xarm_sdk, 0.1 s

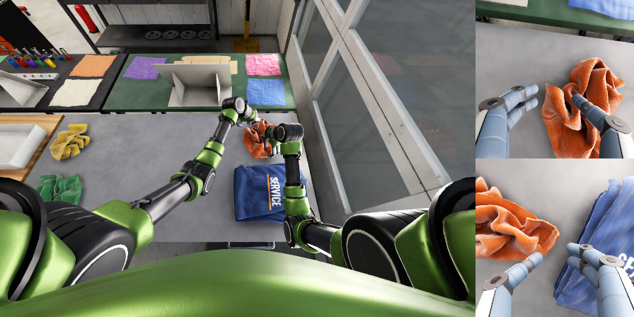R 531 -159 911, 0 0 -100, -88 -47 0, 37, tips 0 -28 145, 12 26 147, -12 26 147. L 709 -53 900, 35 0 -94, 3 -100 1, 51, tips 0 35 146, 12 -34 147, -12 -33 147. Base. Head 0 62. Camera 99 -1 1634, 47 0 -88, 0 -100 0
right.set_servo_cartesian([531.4, -158.6, 910.6, 180.0, 0.0, -61.9])
right.set_gripper_position(246)
right.move_thumb(0.0, -27.6, 145.2)
right.move_index(11.5, 26.0, 146.5)
right.move_middle(-11.5, 26.2, 146.5)
left.set_servo_cartesian([708.8, -52.8, 900.5, 179.3, -20.2, 2.0])
left.set_gripper_position(344)
left.move_thumb(0.0, 34.7, 145.7)
left.move_index(11.5, -33.5, 146.7)
left.move_middle(-11.5, -33.5, 146.6)
base.move(0.0, 0.0, 0.0)
head.move(0.0, 62.0)

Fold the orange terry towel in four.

right.set_servo_cartesian([532.2, -160.5, 893.1, 179.9, 0.0, -63.7])
right.set_gripper_position(200)
right.move_thumb(0.0, -23.1, 144.7)
right.move_index(11.5, 21.8, 146.1)
right.move_middle(-11.5, 22.0, 146.0)
left.set_servo_cartesian([705.3, -52.3, 882.6, 179.3, -20.1, 1.5])
left.set_gripper_position(299)
left.move_thumb(0.0, 31.5, 145.7)
left.move_index(11.5, -30.2, 146.6)
left.move_middle(-11.5, -30.1, 146.5)
base.move(-0.1, -0.1, 0.0)
head.move(0.1, 62.0)
